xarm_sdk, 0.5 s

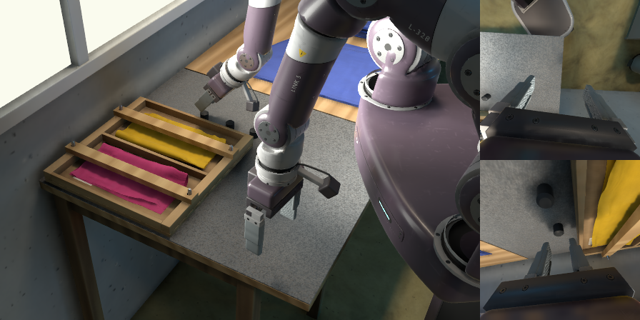R 381 -560 57, 46 -39 -79, 64 77 0, 36. L 296 -29 143, 0 0 -100, 68 74 0, 94. Base. Camera 435 644 849, -9 -77 -63, -99 10 2
right.set_servo_cartesian([381.1, -559.5, 57.5, -179.7, 37.4, 140.3])
right.set_gripper_position(330)
left.set_servo_cartesian([296.1, -28.8, 143.3, -180.0, 0.3, 137.4])
left.set_gripper_position(850)
base.move(0.0, 0.0, 0.0)

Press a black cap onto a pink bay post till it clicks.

right.set_servo_cartesian([381.3, -557.4, 40.9, -179.6, 37.4, 140.3])
left.set_servo_cartesian([296.4, -28.9, 143.2, -179.9, 0.3, 137.4])
